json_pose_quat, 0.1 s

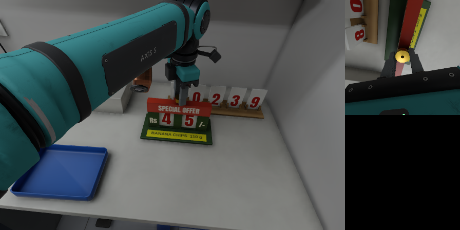R 545 -130 145, 0 0 -100, -82 -58 -1, 29. Camera 102 -206 497, 71 15 -69, 25 -97 4
{"arm": {"position": [0.545, -0.130, 0.145], "rotation": [0.003, -0.889, 0.459, 0.000], "gripper": 0.029}}

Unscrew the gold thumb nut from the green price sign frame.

{"arm": {"rotation": [0.003, -0.967, 0.253, 0.001], "gripper": 0.044}}
